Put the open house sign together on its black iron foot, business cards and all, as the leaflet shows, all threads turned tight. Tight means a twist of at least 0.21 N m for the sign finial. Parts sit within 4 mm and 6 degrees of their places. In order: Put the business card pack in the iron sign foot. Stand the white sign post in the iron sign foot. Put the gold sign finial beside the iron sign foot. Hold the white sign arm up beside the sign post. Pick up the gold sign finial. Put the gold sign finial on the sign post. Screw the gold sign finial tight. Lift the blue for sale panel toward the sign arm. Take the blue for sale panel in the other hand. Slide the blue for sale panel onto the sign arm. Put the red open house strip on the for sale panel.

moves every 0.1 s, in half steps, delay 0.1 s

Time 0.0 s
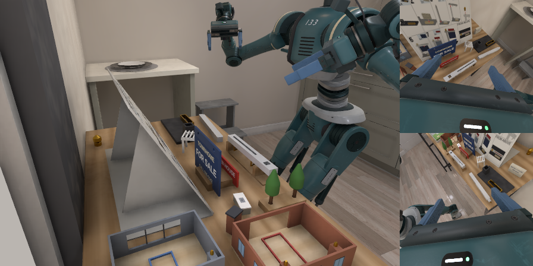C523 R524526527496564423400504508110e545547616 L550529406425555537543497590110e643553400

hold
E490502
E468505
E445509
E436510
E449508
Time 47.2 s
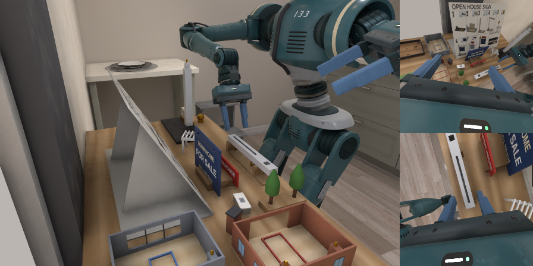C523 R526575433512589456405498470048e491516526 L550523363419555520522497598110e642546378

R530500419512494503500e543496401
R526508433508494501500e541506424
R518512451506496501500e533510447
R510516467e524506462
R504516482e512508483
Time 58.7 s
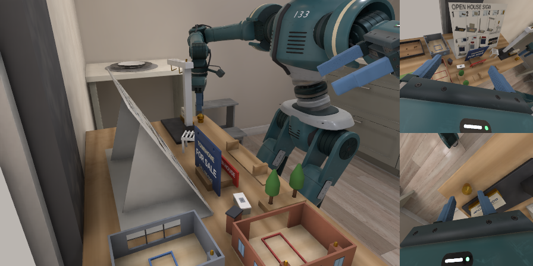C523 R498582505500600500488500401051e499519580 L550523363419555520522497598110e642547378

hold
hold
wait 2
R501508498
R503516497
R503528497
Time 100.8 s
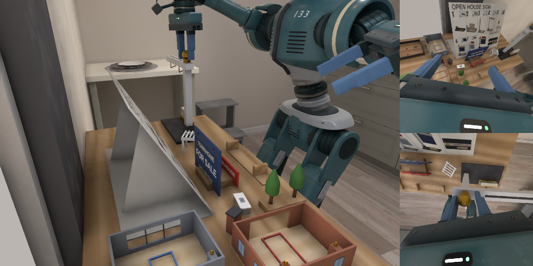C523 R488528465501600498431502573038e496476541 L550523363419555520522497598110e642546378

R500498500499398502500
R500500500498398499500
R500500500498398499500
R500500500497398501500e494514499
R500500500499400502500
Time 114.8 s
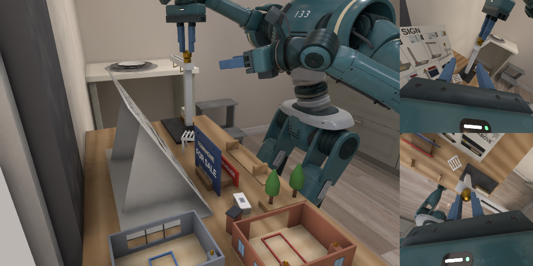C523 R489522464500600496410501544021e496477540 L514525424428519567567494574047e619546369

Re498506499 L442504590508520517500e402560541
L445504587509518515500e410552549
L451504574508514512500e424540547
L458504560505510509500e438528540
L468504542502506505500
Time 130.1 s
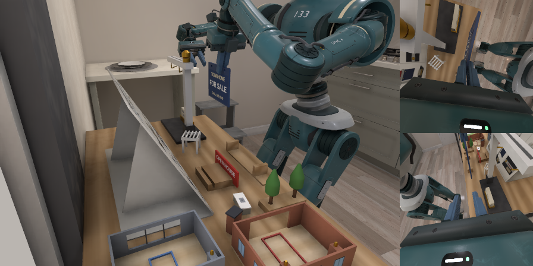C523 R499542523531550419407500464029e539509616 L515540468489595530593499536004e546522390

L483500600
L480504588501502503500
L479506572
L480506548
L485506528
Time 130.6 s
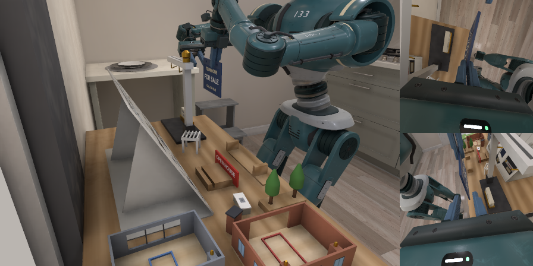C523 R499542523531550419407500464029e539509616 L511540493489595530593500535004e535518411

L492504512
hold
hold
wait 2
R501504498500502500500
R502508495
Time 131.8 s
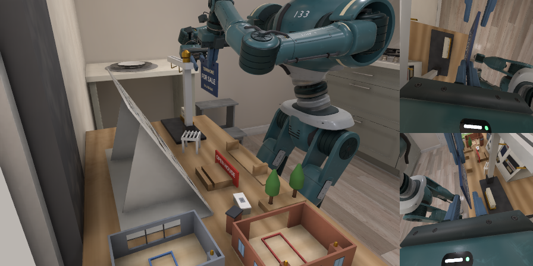C523 R500546519529550419406499466029e538509616 L509541497488594531593500536004e533518414

R511518472
R508512482
R504506491
hold
hold
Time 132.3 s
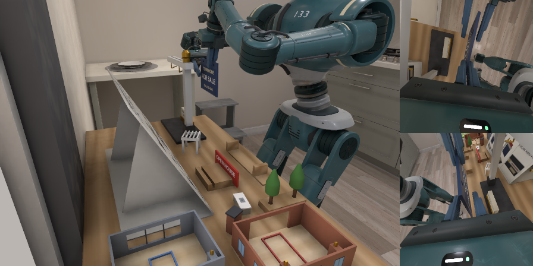C523 R503550513529550418406499466029e535510614 L509541497488594531593500536004e533518414

R500500500500500500471
hold
hold
hold
hold
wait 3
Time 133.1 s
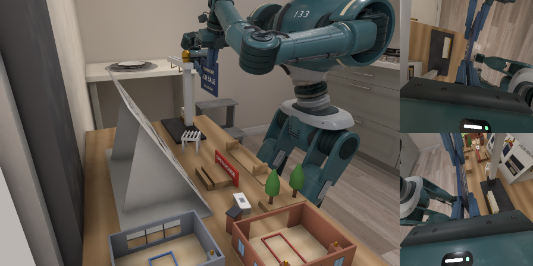C523 R503550512529550418406499466007e534510614 L509541497488594531593500536004e533518414

hold
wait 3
L500500500500500500522
hold
hold
hold
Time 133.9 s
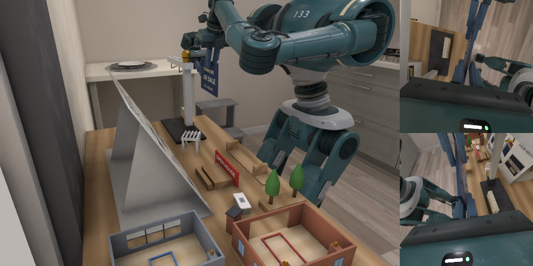C523 R503550512529550419406499466005e534510614 L509541497488594531594500535018e533518414

hold
hold
L501496498
L502488496
L503478493
L504466486
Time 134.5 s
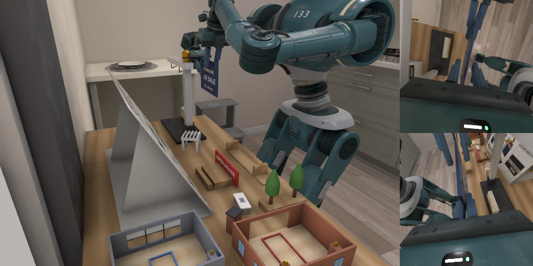C523 R503550512529550419406499466005e534510614 L509540497488594531594500535026e533517414

L505460474
L507458459e509472471
R493500497 L507464442e517466448
R480500491e480506491 L507478426500498500500
R462496483499498497500e462502483 L504496414
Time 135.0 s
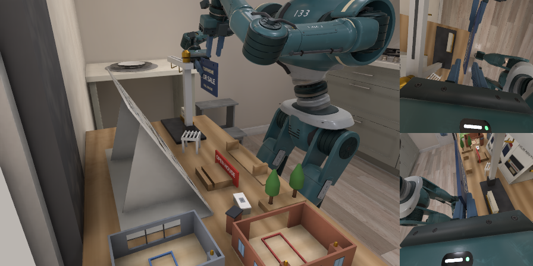C523 R502550512529550418406499466005e534510614 L510529488488594531593500536026e536511406

R443494476e445500471 L504510405
R432498471498498499500e440504464 L505524401
R430500470e441502460 L505530401498500499500
R441502475498500499500 L504536403
R459504484 L505540406498498499500
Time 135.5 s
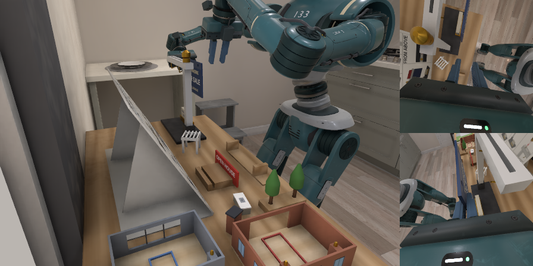C523 R487549506531549419407500464005e520511605 L512533462488594531593500537026e548516386

R474506490 L505540408
R485506493 L505544408
R493502497 L504548409
R498500499 L506550410
L505552412
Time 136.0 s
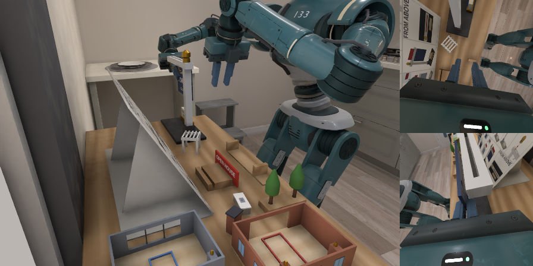C523 R480550503531548418407500464005e514512601 L513545436488595530593500537026e568524371

L503554416
L505558417498498499500
L504560418
L504564423
L504566429
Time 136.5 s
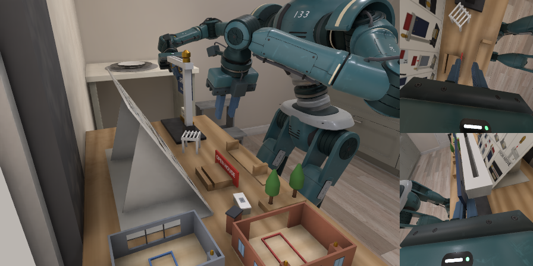C523 R480550503531548418407500464005e514512601 L515560412488595530593500538026e586528364

L502564442500498500500
L501560459
L500548476
L498538490
L498526499
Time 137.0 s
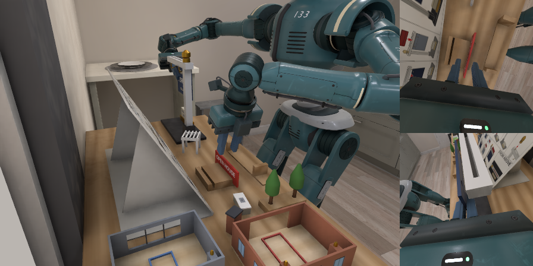C523 R480550503531548418407500464005e514512601 L515577398488595529592500539026e594531363

L497516503
hold
L499502502
hold
hold
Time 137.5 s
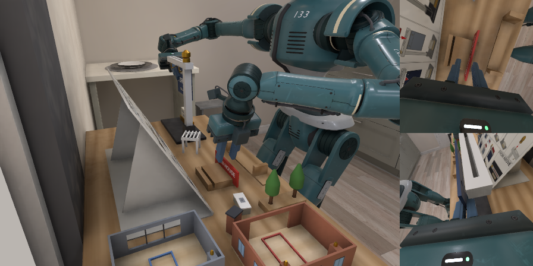C523 R480550503531548418407500464005e514512601 L515581398488595529592500539026e594533364

hold
R497500501
R496502500
R494504499
R492504499
R488504497
R487504494498502499500
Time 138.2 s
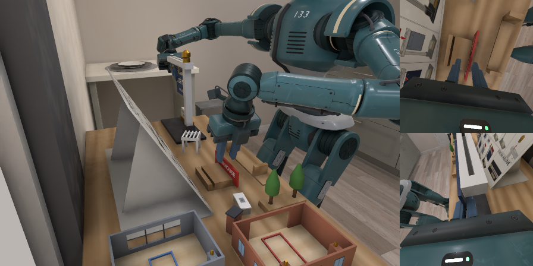C523 R478551503531548418407500464005e514512600 L515581398488595529592500539026e594533364

R487506494
R486506496
R486504496
R489504495
R491504496
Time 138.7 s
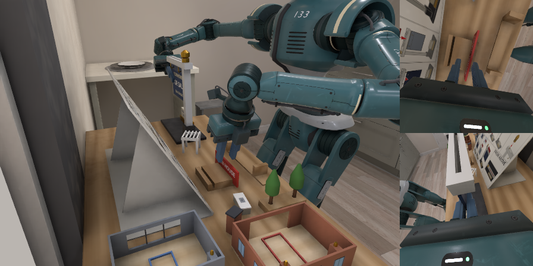C523 R475553502531548418406500465005e511513598 L515581398488595529592500539026e594533364

R493504497
R496504498
hold
hold
hold
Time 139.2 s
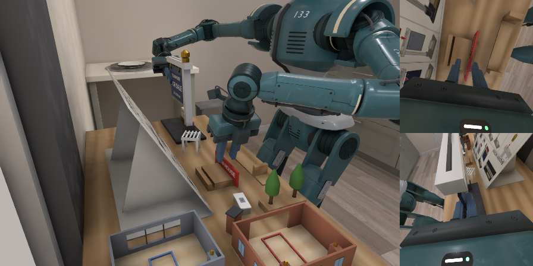C523 R473554501531548418406500465005e510513597 L515581398488595529592500539026e594533364

L503502503
L506504507501502498500
L507510510
L506518511501502498500
L503526512
L501530513500502500500
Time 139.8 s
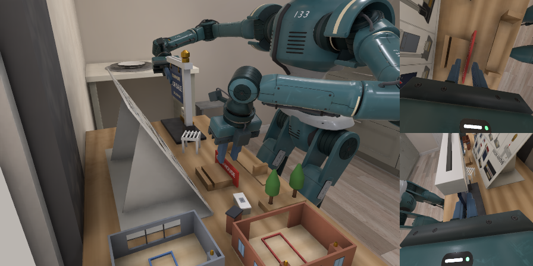C523 R473554501531548418406500465005e510513597 L516583400489595530593499537026e594534364

L499528513
L499526508
L498518505
L498508504
hold
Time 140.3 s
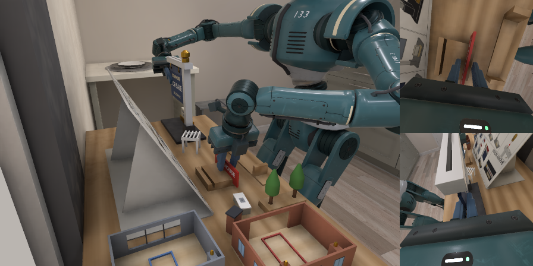C523 R473554501531548418406500465005e510513597 L516590403489595530593499537026e593537365

L500502500
L500500500500500500474
L500500500
hold
hold
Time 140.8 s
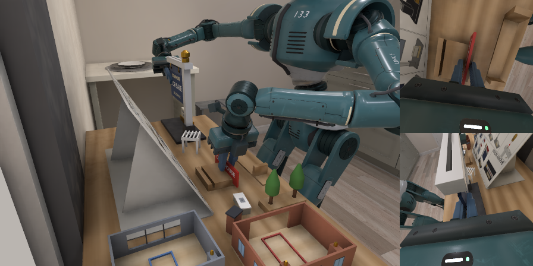C523 R473554501531548418406500465005e510513597 L516591403489595530593499537012e593537365

hold
hold
hold
hold
R500500500500500500523
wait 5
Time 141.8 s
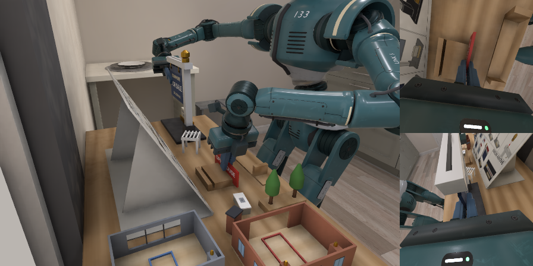C523 R473554501531548418406500465006e510513597 L516591403489595530593499537004e593537365

hold
hold
hold
hold
R498498504500500500510 L500496500
R496494509 L500488500
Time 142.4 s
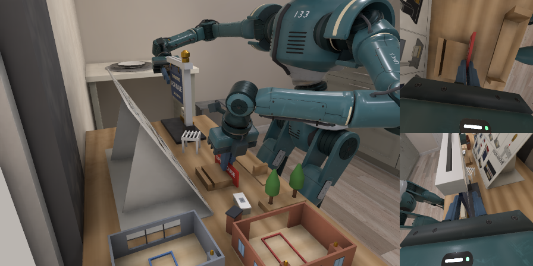C523 R473554501531548418406500465028e510513597 L516591403489595530593499537004e593537365

R494488519500500500519 L502474501
R489484530 L503460503
R484478539500500500509 L505450513
R483472547 L512444527499500497500
R482472549 L517444545
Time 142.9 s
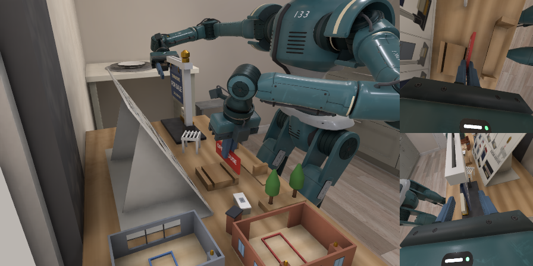C523 R470549509531548418406500465055e512512599 L517581405489595530593499537004e593534364

R483474543 L517446565
R488480532 L514448576
R493488521 L509450583500502500500
R494494513 L502450587
L495450588500500500500
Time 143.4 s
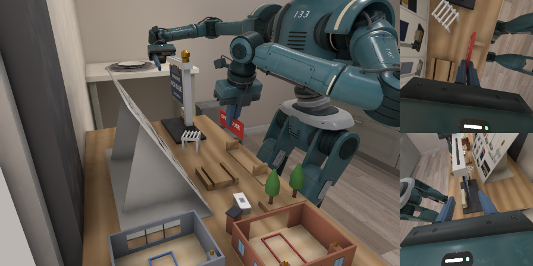C523 R467544518531548418406500465055e515511601 L520566425490595529593499536004e586532366

L489448587
L484446585
L477446584
L473446584
L471446583499500502500
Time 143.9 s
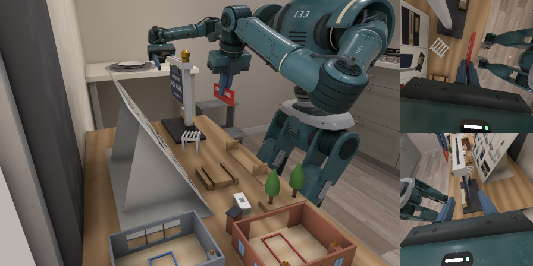C523 R467543518531548418406500465055e515511601 L516551449490595529593499536004e563529376

L468446580
L464446580500502500500
L460448579
L456448577e449430565
Re498494499 L452448573e459428562
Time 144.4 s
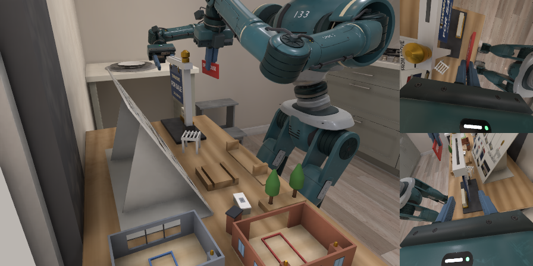C523 R467544518531548418406500465055e515511601 L506536471491595528593499536004e543519394

R500498500 L447446568
L442450564
L437456557499500502500
L435464547
L442474535
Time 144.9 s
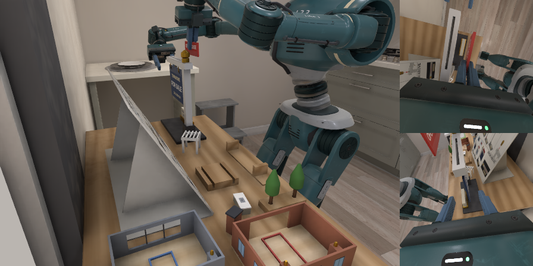C523 R467543518531548418406500465055e515510601 L490523489490596527593499536004e533502415

L454488523
L467502514
L482512505
L493514501
L498512499
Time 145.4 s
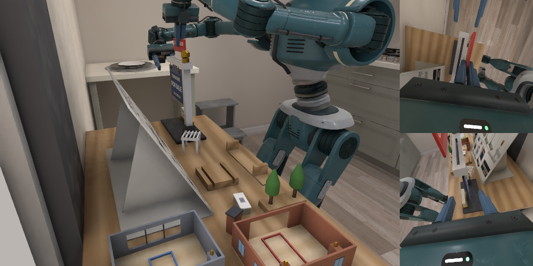C523 R467543518531548418406500465055e515510601 L480522494489596528593500536004e531498426

hold
hold
L500502500
hold
hold
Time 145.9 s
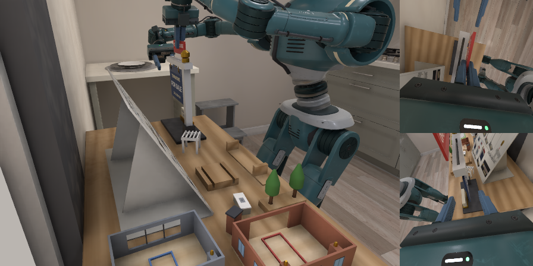C523 R467543518531548418406500465055e515510601 L480523494489595528593500536004e531499426

hold
L497500497
L494500495498500499500
L491502491496500498500
L491504491496500498500
L491506491495500498500
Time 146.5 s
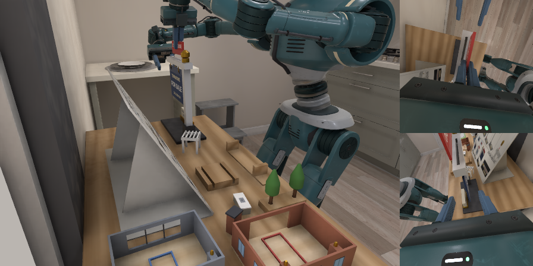C523 R467543518531548418406500465055e515510601 L479524492490596526593500536004e531499427

L490508493495500498500
L493508497494500499500
L496510498
L498510499498500499500
L497510501
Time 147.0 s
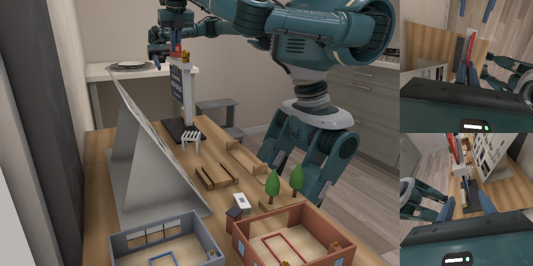C523 R467543519531548418406500465055e515510601 L477526491491597522593500536004e531498429

L498508504
L498506504502500501500
L499504502
L500504500504500502500
L500504500505500502500
